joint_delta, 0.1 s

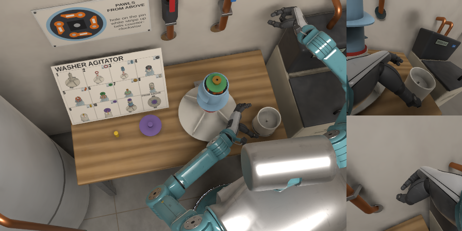R joints 36 59 0 123 40 -77 102, 569 -377 392, 67 47 -57, 58 -82 0, 7, tips 15 31 124, 15 62 126, 7 44 74. L joints 41 12 -79 103 13 -33 92, 339 -197 114, -30 -80 -52, -94 35 0, 96, tips 15 19 120, 21 -112 121, 4 -112 122. Torso joints 252. Base. Camera 109 316 1541, 27 -17 -95, -52 -86 0

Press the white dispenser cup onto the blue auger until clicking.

R499500501500500501500499t500500500i501500500m500500499 L494489500485493504498500t500499500i500500500m500500501 B500500500
